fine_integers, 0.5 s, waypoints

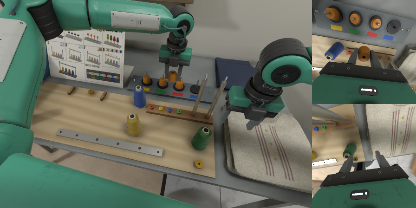R 423 -137 166, -1 0 -100, 3 -100 0, 70. L 606 87 147, -1 0 -100, 5 -100 0, 37. Base. Head 15 50. Camera 130 37 536, 62 15 -77, 25 -97 1
42259,-13675,16586,-31395,-507,115,7042,60564,8727,14707,-31375,-718,210,3690,0,0,0,2575,8678

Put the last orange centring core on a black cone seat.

42249,-13658,16586,-31389,-505,119,7042,68507,-1684,12691,-31400,-705,83,2721,-7,5,0,2550,8661
